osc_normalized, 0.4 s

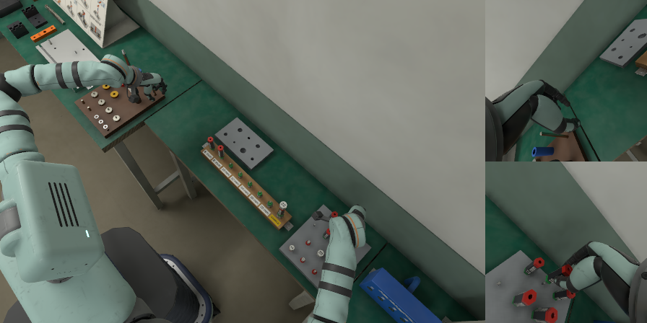R 654 -329 906, 1 1 -100, 100 0 1, 5, tips 13 26 104, 13 51 105, 6 37 53. L 520 377 953, 0 0 -100, -100 1 0, 17, tips 13 -19 104, 13 -60 106, 5 -37 62. Base. Camera 245 -327 1836, 31 33 -89, 72 -69 0

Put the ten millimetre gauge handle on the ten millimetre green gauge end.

[-0.124, 0.450, 0.223, 0.000, 0.000, 0.000, 1.00, 0.000, 0.000, 0.000, 0.000, 0.000, 0.000, 0.000, 0.000, 0.000, 0.000, 0.000, 0.000, 0.000, 0.000, 0.000, 0.57, 0.000, 0.000, 0.000, 0.000, 0.000, 0.000, 0.000, 0.000, 0.000, 0.000, 0.000, 0.000]
